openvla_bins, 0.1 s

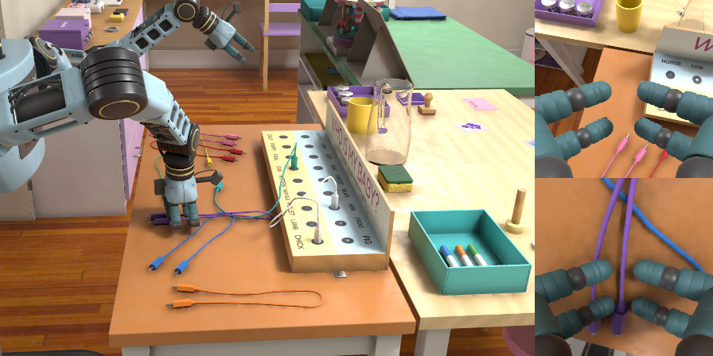R -189 103 1436, -6 84 54, 32 53 -79, 15, tips 19 -16 109, 19 15 108, -19 14 108, -19 -16 109. L -48 -331 1796, 72 50 48, 29 41 -87, 18, tips 19 17 109, 19 -17 109, -19 -17 109, -19 17 109. Base. Camera 696, 2 -91 -42

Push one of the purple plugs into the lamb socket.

128 128 128 128 128 128 36 128 128 128 128 128 128 128 128 129 128 128 128 128 128 128 128 128 128 42 128 128 128 128 128 128 128 128 128 128 128 128 128 128 128
